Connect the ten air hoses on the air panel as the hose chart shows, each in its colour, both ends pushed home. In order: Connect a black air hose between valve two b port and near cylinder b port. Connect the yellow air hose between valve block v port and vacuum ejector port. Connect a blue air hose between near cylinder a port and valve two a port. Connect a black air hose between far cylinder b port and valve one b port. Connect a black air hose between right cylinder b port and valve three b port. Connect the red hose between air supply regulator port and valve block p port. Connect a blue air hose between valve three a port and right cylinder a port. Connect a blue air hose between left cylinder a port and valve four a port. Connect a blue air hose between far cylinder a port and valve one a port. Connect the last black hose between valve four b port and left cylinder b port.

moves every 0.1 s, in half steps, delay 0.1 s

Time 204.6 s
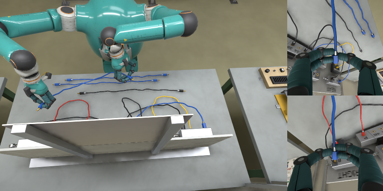C564 R392670323489595470594500466007t500486630i512508631m488512631e344628388 L488668358526595483564497577007t500514631i512491631m488489632e544609384

R462500578500538502500 L561500501500478500500t500484489m500515491
R461506574502538502500 L563508499500478498500
R466516569502538500500 L557516502500476498500
R469528561502538500500 L550524505500476498500
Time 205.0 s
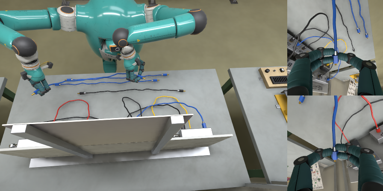C564 R384670340480594474580501440007t500486630i512508631m488512631e337627398 L501669359529595487549497587007t500514631i512491631m488489632e554610388

R473542552502538500500 L544536508498476498500
R477556543500538500500 L539548511498476498500e526514509
R482568534500538500500e490508514 L531558515500474498500e521516502
R485578527500538500500 L524566518500474498500e516520497
